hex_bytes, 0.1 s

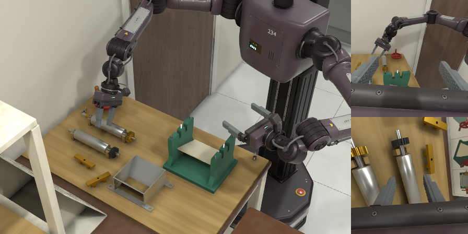R -263 1308 1395, -19 85 -49, -59 -50 -64, 49. L 205 1057 1161, -62 7 78, 78 -6 62, 110. Base. Camera 1432, 0 67 74, 100 0 0

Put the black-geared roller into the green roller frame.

7C47F081B7F67AE77E8D6800800800800800800000800800800
